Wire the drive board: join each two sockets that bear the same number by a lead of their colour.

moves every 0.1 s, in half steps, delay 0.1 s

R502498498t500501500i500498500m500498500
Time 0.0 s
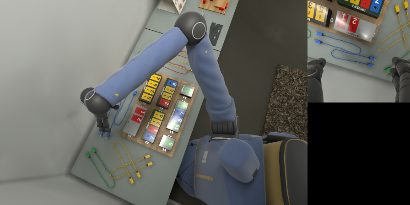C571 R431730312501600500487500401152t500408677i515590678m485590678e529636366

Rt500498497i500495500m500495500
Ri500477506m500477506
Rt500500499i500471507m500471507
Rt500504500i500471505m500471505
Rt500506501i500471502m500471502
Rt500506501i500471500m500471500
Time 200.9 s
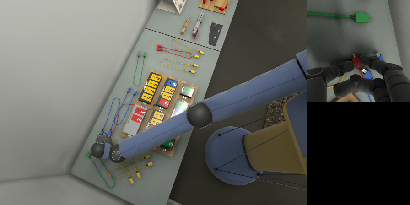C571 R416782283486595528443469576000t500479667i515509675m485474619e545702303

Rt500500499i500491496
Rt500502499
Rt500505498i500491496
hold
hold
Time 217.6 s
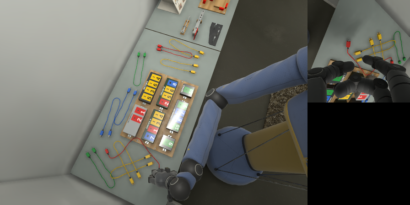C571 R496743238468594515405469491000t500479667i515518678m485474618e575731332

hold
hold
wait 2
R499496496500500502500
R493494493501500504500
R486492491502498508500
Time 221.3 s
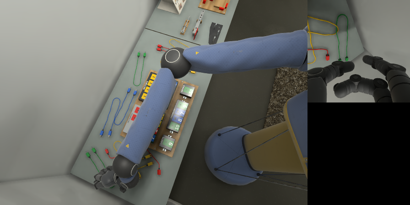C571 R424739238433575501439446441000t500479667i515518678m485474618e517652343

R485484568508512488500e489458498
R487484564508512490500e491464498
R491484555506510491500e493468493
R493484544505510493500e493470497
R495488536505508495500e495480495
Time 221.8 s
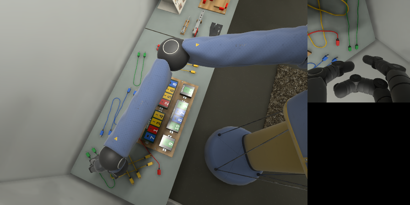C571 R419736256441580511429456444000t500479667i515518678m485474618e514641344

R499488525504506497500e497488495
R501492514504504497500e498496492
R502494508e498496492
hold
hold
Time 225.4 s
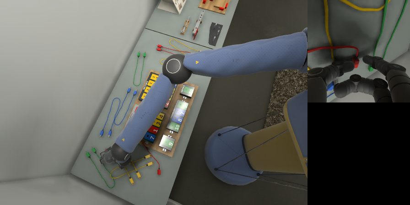C571 R417780265444581514428459444000t500479667i515518678m485474618e518659339

hold
R501500496
hold
R502498498
hold
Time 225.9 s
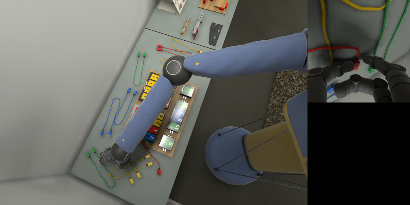C571 R416782265443581514428459444000t500479667i515518678m485474618e519660338

hold
hold
R504498497
R504500499
R502502500
R502502500
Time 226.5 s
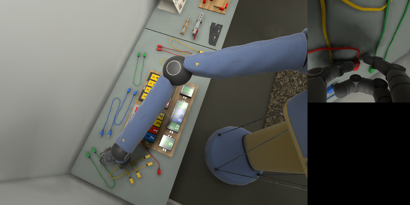C571 R416782265443581514428459444000t500479667i515518678m485474618e519660338

hold
Rt500501498
hold
hold
R502496498t500500501
R502494498i500501501
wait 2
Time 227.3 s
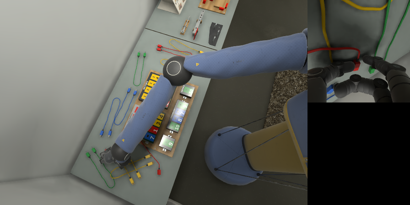C571 R416782265444581514427459444000t500480666i515519678m485474618e519660337

Rt500499501i500499500
hold
hold
R502496502
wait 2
R504496497
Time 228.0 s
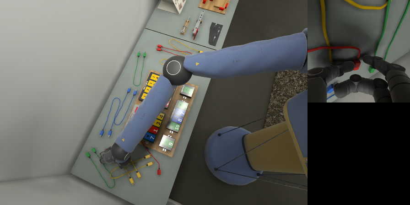C571 R416782265443581514428459444000t500479667i515519679m485474618e519660338

hold
Ri500491497
hold
Ri500491497
Ri500491496
Ri500491496
Ri500491496
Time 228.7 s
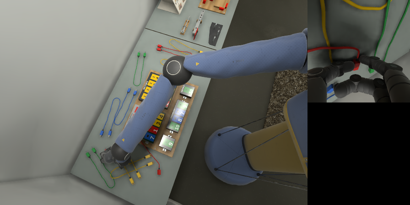C571 R416782265443581514428459444000t500479667i515509675m485474618e519660338

Rt500501499i500491496
hold
Ri500492496
Ri500492496
Rt500503498
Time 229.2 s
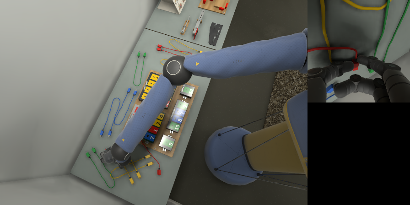C571 R416782265443581514428459445000t500478667i515505674m485474618e519660338

Ri500492495
hold
R502492500
R502482500
R502468498
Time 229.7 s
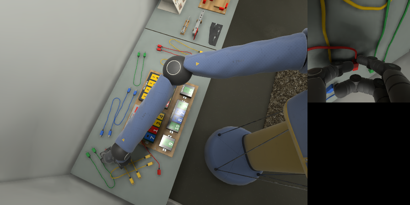C571 R416782265444581514428459444000t500477667i515504672m485474618e519660338

R504458497e492478502
R502450500
R502448500
R502458498
R502478498
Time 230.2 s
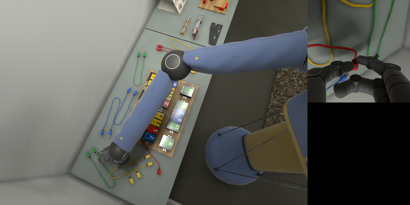C571 R416772265443581514428459444000t500477667i515504672m485474618e517655341

hold
hold
hold
R504462501494502501500
R507426505484506503500e500474549
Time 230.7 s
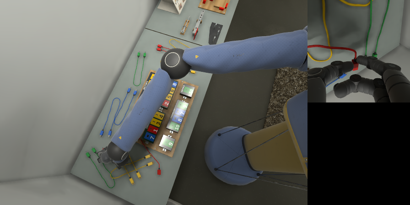C571 R416770265444581514428459444000t500477667i515504672m485474618e517654342

R514402520471514506500e509472594
R529406531458520506500e524484626
R539420549450522506500e541498651
R544438556448522505500e556510654
R549460561445524503500e568518652
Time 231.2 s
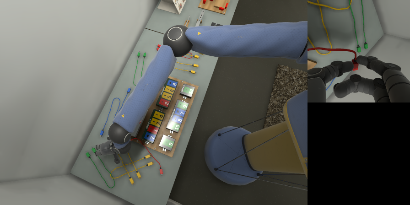C571 R421749271441581499424444468000t500477667i515504672m485474618e521648368

R549472561445524501500
R551484561445522499500
R552492563444520497500
R552498563444520497500
R550500565444520495500e600528608
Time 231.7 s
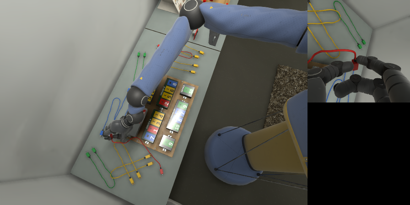C571 R433743286439575474421440513000t500477667i515504672m485474618e540655404

R552502567443518493500e600520600
R552502565443516493500e600518590
R555506570443516489500e605518585
R558512572443516489500e603516575
R560526575444514487500e597514566
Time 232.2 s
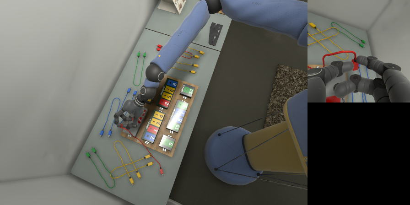C571 R445743303439562452422463551000t500477667i515504672m485474618e564660429

R559542572451512488500e586516552
R546552556462508492500
R530558537474504495500
R516554517487502497500
R507540507
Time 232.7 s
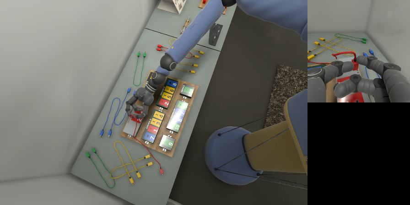C571 R457754319439548437426494567000t500477667i515504672m485474618e582664440

R504522501
hold
hold
hold
R502496498
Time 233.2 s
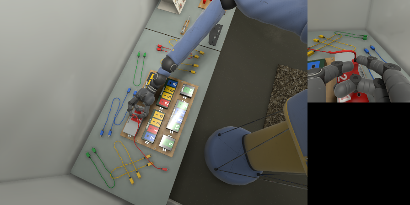C571 R458760320439547436426496567000t500477667i515504672m485474618e583667439

hold
R499496496
hold
R501496496
hold
hold
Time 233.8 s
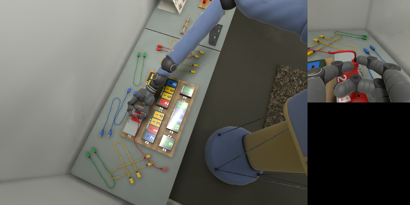C571 R458760320439547436426496567000t500477667i515504672m485474618e583667439

hold
hold
R509504504498500502500
R514512509496500503500
R514516509496500501500
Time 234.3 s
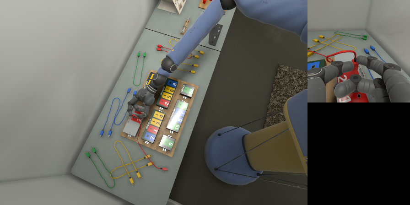C571 R458760320439547436426496567000t500477667i515504672m485474618e584667439

R509512502
R504506499
R502500498
hold
hold
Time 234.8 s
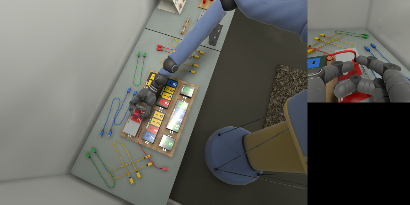C571 R460763321439545435426497567000t500477667i515504672m485474618e585669439

hold
hold
hold
R504496499
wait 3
R500500498498500500500
R497502496496500499500
R497504496
R499502496
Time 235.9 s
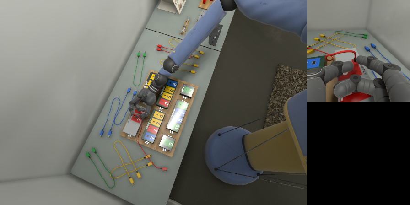C571 R459764321439545434426498567000t500477667i515504672m485474618e585669439

R501502496
R501502496
R502502498
hold
R502498500
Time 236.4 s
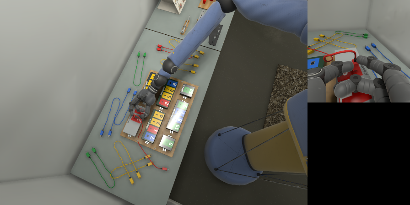C571 R459765321439544434426499567000t500477667i515504672m485474618e584670438

hold
hold
R502502498e495500497
R502508498e493504493
R501508496e495504495
R503510495t500503500i500495498
